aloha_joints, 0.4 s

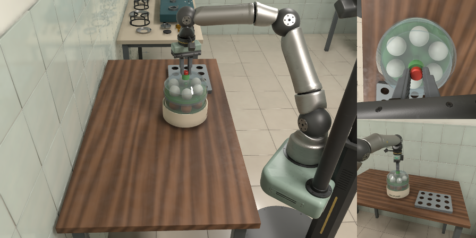R joints 30 34 68 80 -31 86 -108, 552 120 229, 0 0 -100, 58 82 0, 20. Torso joints 405. Base. Camera -156 1086 872, 49 -64 -60, -79 -61 0
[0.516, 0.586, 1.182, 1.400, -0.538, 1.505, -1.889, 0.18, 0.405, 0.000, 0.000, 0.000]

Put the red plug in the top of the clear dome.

[0.516, 0.586, 1.182, 1.403, -0.538, 1.504, -1.889, 0.32, 0.405, 0.000, 0.000, 0.000]
